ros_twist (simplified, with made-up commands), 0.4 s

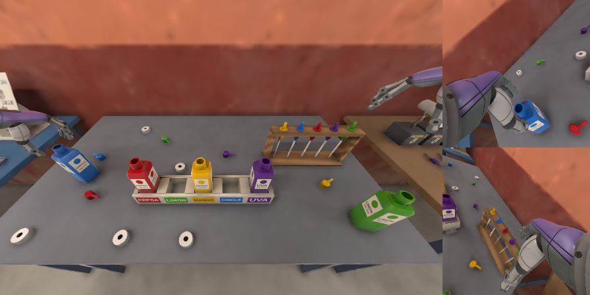R 489 -443 288, 0 0 -100, 87 50 0, 96, tips 15 -12 123, 21 106 124, 4 106 125, -13 107 122. L 503 511 179, 0 0 -100, -95 32 0, 64, tips 15 -7 125, 21 -86 126, 4 -86 126, -13 -87 122. Base. Head 0 45. Camera 175 0 491, 71 0 -71, 0 -100 0

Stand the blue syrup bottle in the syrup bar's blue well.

right_twist: {linear: {x: 0.000, y: 0.000, z: 0.000}, angular: {x: 0.00, y: 0.00, z: 0.00}}
right_gripper: {position: 0.096}
right_thumb: {thumb_x: 0.000, thumb_y: 0.000, thumb_z: 0.000}
right_index: {index_x: 0.000, index_y: 0.000, index_z: 0.000}
right_middle: {middle_x: 0.000, middle_y: 0.000, middle_z: 0.000}
right_ring: {ring_x: 0.000, ring_y: 0.000, ring_z: 0.000}
left_twist: {linear: {x: -0.001, y: -0.002, z: -0.113}, angular: {x: 0.00, y: 0.02, z: 0.01}}
left_gripper: {position: 0.053}
left_thumb: {thumb_x: 0.001, thumb_y: -0.020, thumb_z: 0.000}
left_index: {index_x: 0.000, index_y: 0.016, index_z: 0.000}
left_middle: {middle_x: 0.000, middle_y: 0.023, middle_z: 0.000}
left_ring: {ring_x: 0.000, ring_y: 0.019, ring_z: 0.000}
cmd_vel: {linear: {x: 0.000, y: 0.000}, angular: {z: 0.000}}
head: {pan: 0.00, tilt: 0.00}
